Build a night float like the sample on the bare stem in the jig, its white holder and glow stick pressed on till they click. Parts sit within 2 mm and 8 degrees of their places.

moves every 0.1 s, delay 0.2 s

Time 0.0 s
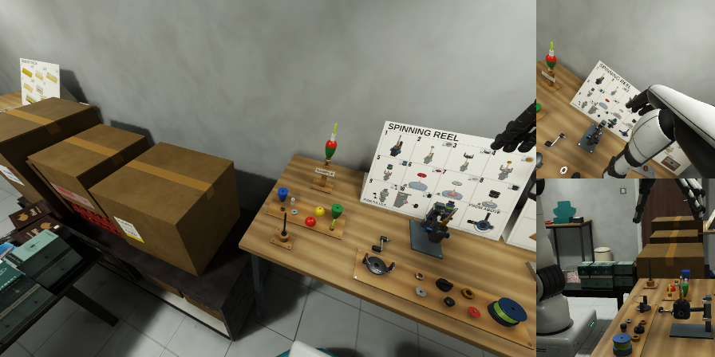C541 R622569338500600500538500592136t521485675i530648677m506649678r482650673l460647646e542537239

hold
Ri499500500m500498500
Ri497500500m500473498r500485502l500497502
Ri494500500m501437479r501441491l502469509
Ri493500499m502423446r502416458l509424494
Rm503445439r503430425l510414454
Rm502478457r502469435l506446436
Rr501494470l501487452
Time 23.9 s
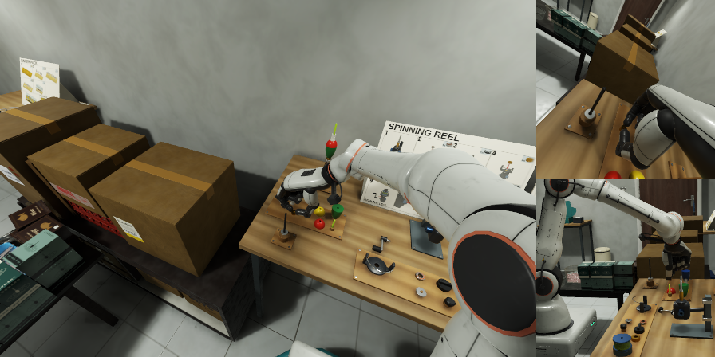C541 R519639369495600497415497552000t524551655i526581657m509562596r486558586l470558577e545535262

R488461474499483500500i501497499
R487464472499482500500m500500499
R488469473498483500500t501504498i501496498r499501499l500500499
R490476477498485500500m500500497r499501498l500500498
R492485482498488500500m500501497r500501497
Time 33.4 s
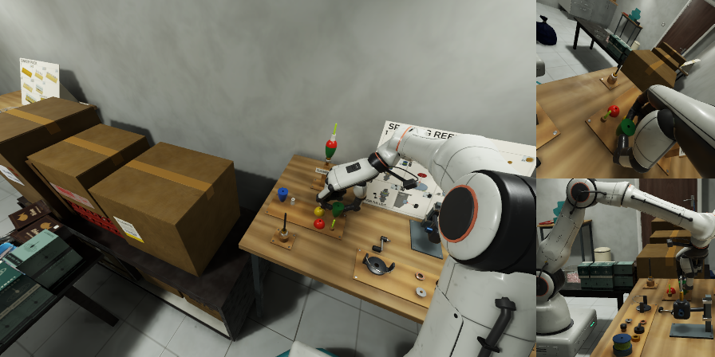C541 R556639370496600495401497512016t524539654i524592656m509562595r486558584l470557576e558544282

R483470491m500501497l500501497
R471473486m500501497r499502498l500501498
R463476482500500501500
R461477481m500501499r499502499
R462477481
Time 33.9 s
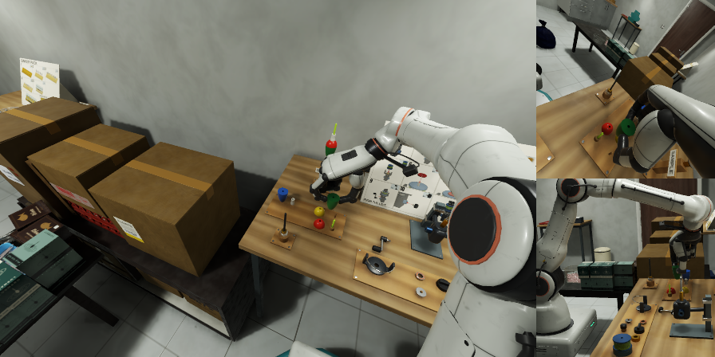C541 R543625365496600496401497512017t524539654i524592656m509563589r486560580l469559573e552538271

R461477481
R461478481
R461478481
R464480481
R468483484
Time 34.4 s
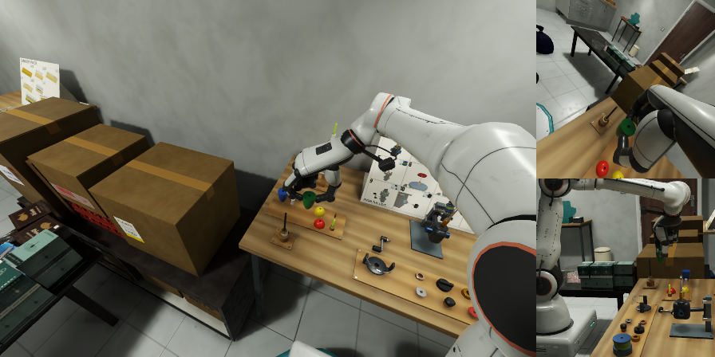C541 R522613356496600496401497512017t524539654i524592656m509564589r485560580l469559573e545534258

R475491487
R483499491
R491503495
R497502498
hold
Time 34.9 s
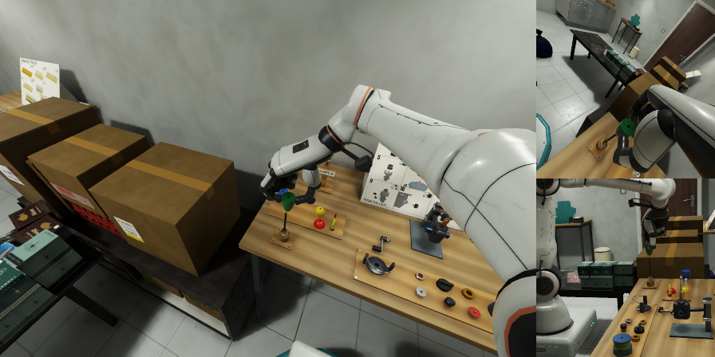C541 R511614352496600495400497509017t524539654i524592656m509564589r485560580l469559573e547538254

hold
R501500499
R501502500
R501504501
R501504500
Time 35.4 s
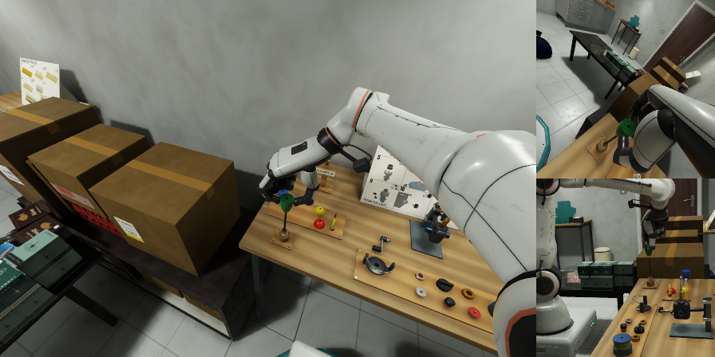C541 R511615352496600495400496509017t524539654i524592656m509564589r485560580l469559573e547538254

R501504499501500500500
R501503499
R501503499
R500503499
R500504499
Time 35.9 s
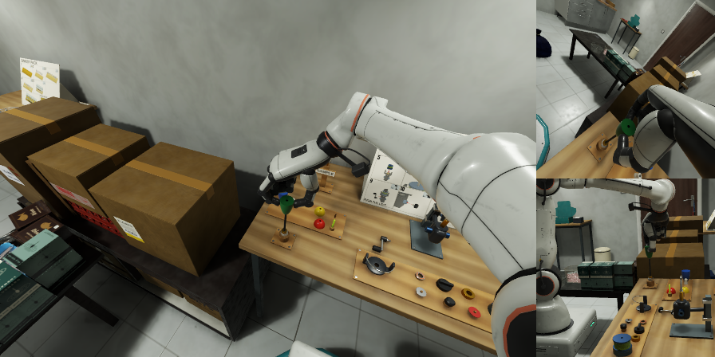C541 R511617352496600496400496509017t524539654i524592656m509564589r485560580l469559573e547538255

R501504499
R501504500
hold
hold
hold
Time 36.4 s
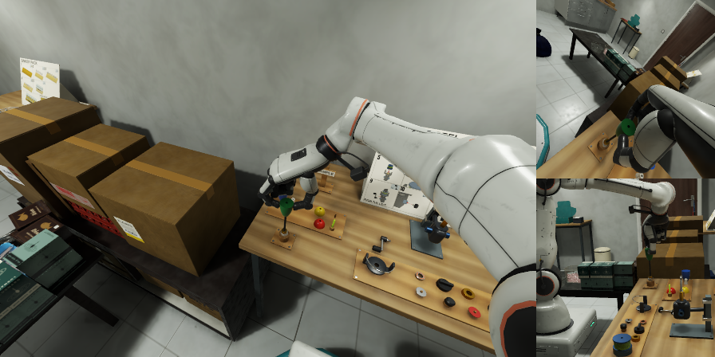C541 R511620353496600496400496509017t524539654i524592656m509564589r485560580l469559573e547538255

R501507498
R501515498
R501523499
R500526500
R501526499t500506498i501495499
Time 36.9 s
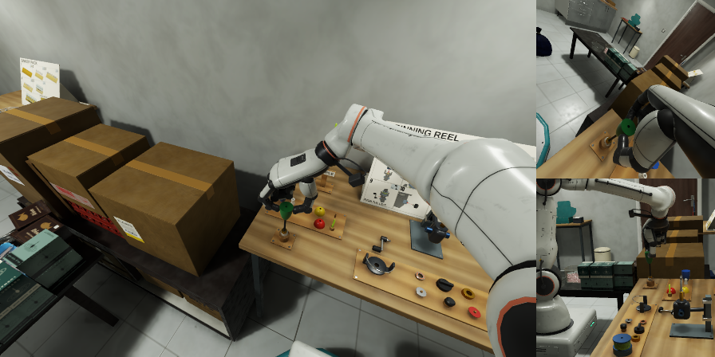C541 R511626352496600496400496509017t524539654i524592656m509564589r485560580l469559573e547538256

R501523499
R501516499
R500510499
R500505499
hold
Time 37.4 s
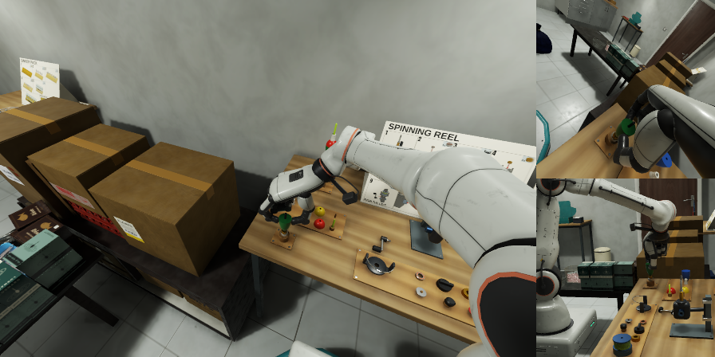C541 R510632350496600496401496512017t524540654i525592657m509564589r485560580l469559573e543534257

hold
R501499499
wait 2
Rt500504499i501495499
R501498499t500501500i500498500
R501497499t500499500i500501500
R501496500t500499500
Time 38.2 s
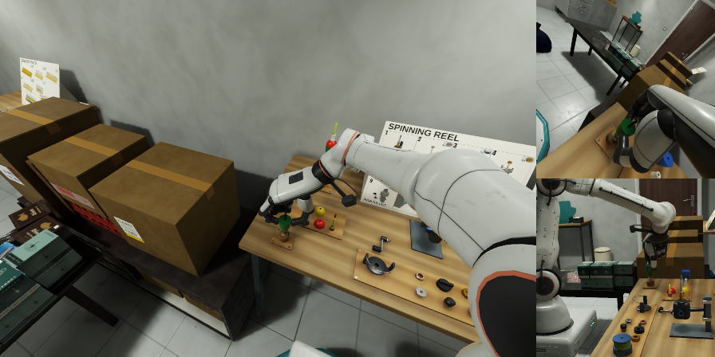C541 R510632350496600496401496512017t524539654i525592657m509564589r485560580l469559573e543534257

R500494500t500498499i500502499
R500490499t500498500i500502500
R501483499t499494502i499506500m500499502r500499502l500499502
R503477500t500496500m500499508r501496504l500500504
R509472503500498500500m500499508r500498508l501498504
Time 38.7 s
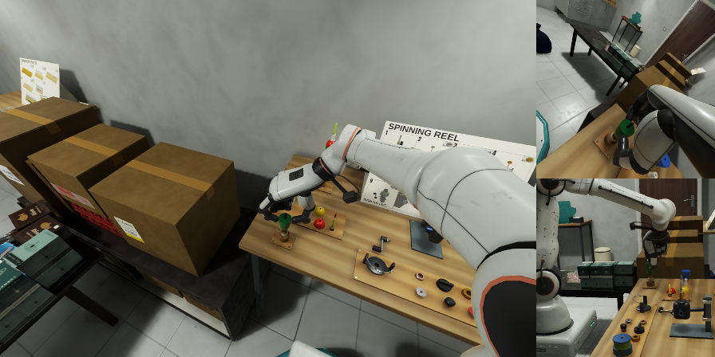C541 R510628350496600496401496512023t523536655i524596657m509563590r485560580l469559573e543533255

R517472507500496500500t500500499m500500509r500499506l501498508
R529487514501494500500m500500508r500500504l501498506
R538504519501493499500m500500507r500500503l500500504
R541515521500492499500r500500503l501500502
R540519521501492499500r500500503l501500502
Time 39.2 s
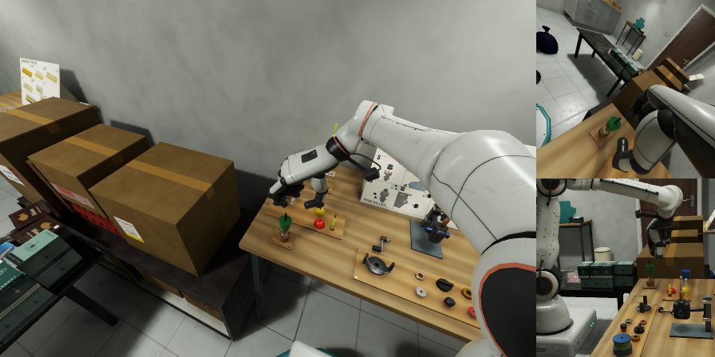C541 R523624359496600498400496501026t523533654i524600657m509562603r486557589l469556582e549540264

R537526519501493499500r500500503
R531532515501494499500r500500503l500499501
R522535510501496499500l500499501
R512533505501498499500
R504525501
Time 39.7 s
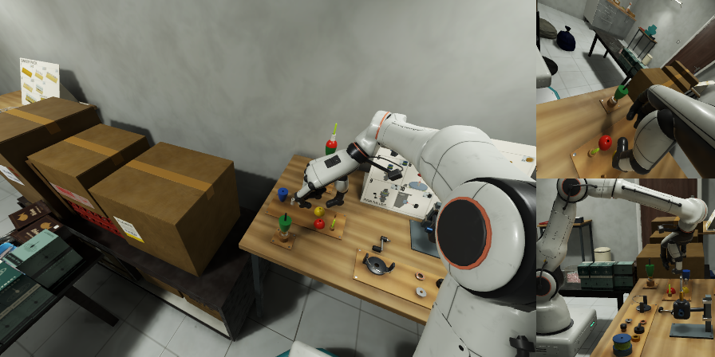C541 R539634365496600499400496492026t523533654i524600657m509562605r486557593l469556584e551541277

R501518499
R500509498
hold
hold
hold
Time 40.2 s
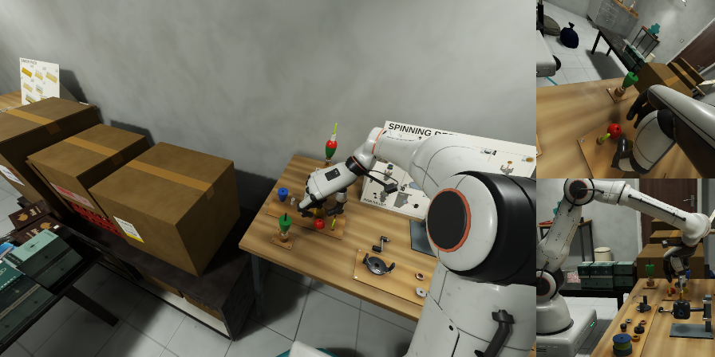C541 R540643365497600499400497491026t523533654i524600657m509562605r486557594l469555585e552542280

hold
R501502494
R502506489
R502510491
R501512496
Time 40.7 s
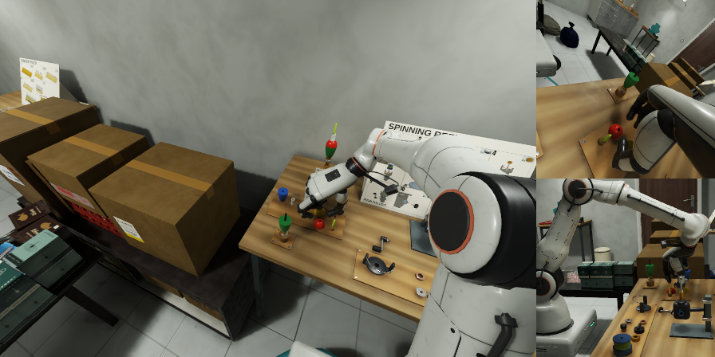C541 R540644363497600500400497491026t523533654i524600657m509562605r486557594l469555585e552541278

R500513499500499500500
R500511499
R500507499
R501503499
R501501499
